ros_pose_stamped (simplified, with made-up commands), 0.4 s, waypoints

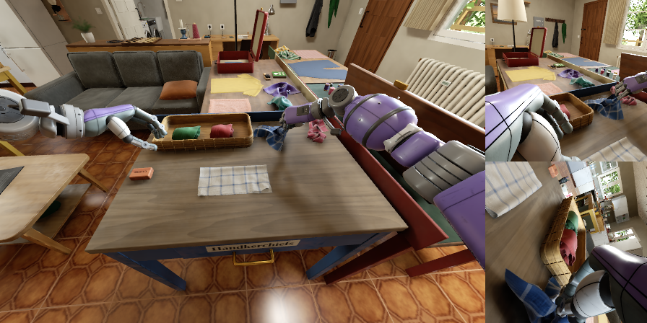R 724 -235 899, 58 0 -82, 14 98 10, 0, tips 15 43 125, 21 52 126, 4 49 126, -13 47 121. L 533 184 1012, -4 -65 -76, -95 26 -18, 33, tips 15 -23 124, 21 -71 125, 4 -71 125, -13 -71 122. Base. Head -5 45. Camera 182 -7 1264, 70 -6 -71, -9 -100 0
right_pose: {position: {x: 0.7237, y: -0.2345, z: 0.8993}, orientation: {x: 0.084, y: 0.949, z: 0.028, w: 0.302}}
right_gripper: {position: 0.0000}
right_thumb: {thumb_x: 0.0148, thumb_y: 0.0434, thumb_z: 0.1253}
right_index: {index_x: 0.0208, index_y: 0.0517, index_z: 0.1260}
right_middle: {middle_x: 0.0042, middle_y: 0.0492, middle_z: 0.1258}
right_ring: {ring_x: -0.0126, ring_y: 0.0466, ring_z: 0.1214}
left_pose: {position: {x: 0.5330, y: 0.1839, z: 1.0124}, orientation: {x: 0.545, y: -0.763, z: 0.271, w: 0.219}}
left_gripper: {position: 0.0327}
left_thumb: {thumb_x: 0.0148, thumb_y: -0.0230, thumb_z: 0.1243}
left_index: {index_x: 0.0210, index_y: -0.0708, index_z: 0.1254}
left_middle: {middle_x: 0.0038, middle_y: -0.0706, middle_z: 0.1250}
left_ring: {ring_x: -0.0125, ring_y: -0.0715, ring_z: 0.1216}
base: {forward: 0.0000, left: 0.0000, turn_left: 0.000}
head: {pan: -0.087, tilt: 0.786}

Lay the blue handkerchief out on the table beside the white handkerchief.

right_pose: {position: {x: 0.6850, y: -0.2189, z: 1.0214}, orientation: {x: 0.270, y: 0.942, z: 0.085, w: 0.181}}
right_thumb: {thumb_x: 0.0173, thumb_y: 0.0646, thumb_z: 0.1168}
right_index: {index_x: 0.0196, index_y: 0.0377, index_z: 0.1203}
right_middle: {middle_x: 0.0047, middle_y: 0.0432, middle_z: 0.1228}
right_ring: {ring_x: -0.0126, ring_y: 0.0467, ring_z: 0.1212}
left_pose: {position: {x: 0.5331, y: 0.1839, z: 1.0123}, orientation: {x: 0.545, y: -0.763, z: 0.271, w: 0.219}}
left_gripper: {position: 0.0328}
left_thumb: {thumb_x: 0.0149, thumb_y: -0.0229, thumb_z: 0.1243}
left_ring: {ring_x: -0.0125, ring_y: -0.0710, ring_z: 0.1216}
base: {forward: 0.0002, left: 0.0000, turn_left: 0.000}
head: {pan: -0.087, tilt: 0.789}
